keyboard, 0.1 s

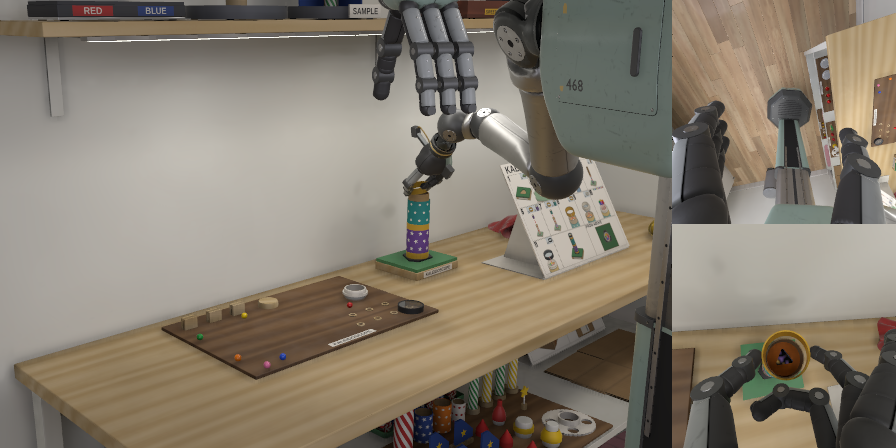R 205 415 1981, -26 72 64, 77 -24 59, 53, tips 0 -34 145, 23 104 128, 0 37 147, -23 -22 98. L 82 82 875, 0 100 0, -39 0 92, 126, tips 0 76 145, 23 -74 147, 0 -74 147, -23 -74 147. Base. Camera 634, 0 25 97, 100 0 0

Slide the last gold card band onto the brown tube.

R> f1 z3
